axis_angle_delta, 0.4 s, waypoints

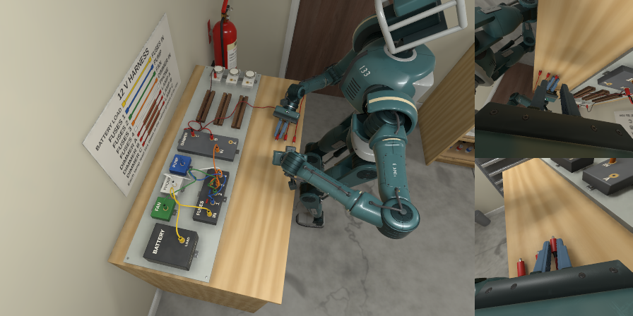R 352 93 24, 19 80 -57, 97 -25 -2, 13. L 311 282 148, 6 -62 -79, 100 9 1, 26. Base. Camera 375 860 1019, 11 -52 -85, -97 -22 1

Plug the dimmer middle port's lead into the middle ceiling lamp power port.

right position: 1.9 -1.7 11.3; rotation: -0.67 -0.46 0.58 10.1; gripper: 0.0
